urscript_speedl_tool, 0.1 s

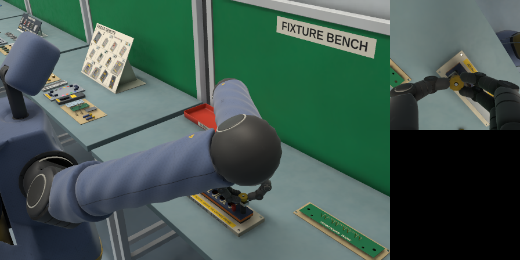R 102 833 1053, 0 100 0, -100 0 9, 17, tips 0 -21 158, 15 19 159, -15 19 160. Base. Camera 927, -3 49 87, 100 5 0

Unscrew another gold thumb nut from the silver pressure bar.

speedl(in_tool([-0.005, 0.000, 0.000, -0.01, -0.02, -1.75]), a=5)
rq_move(251)
set_thumb([0.000, 0.000, 0.000])
set_index([0.000, 0.000, 0.000])
set_middle([0.000, 0.000, 0.000])
set_base([0.000, 0.000, 0.00])
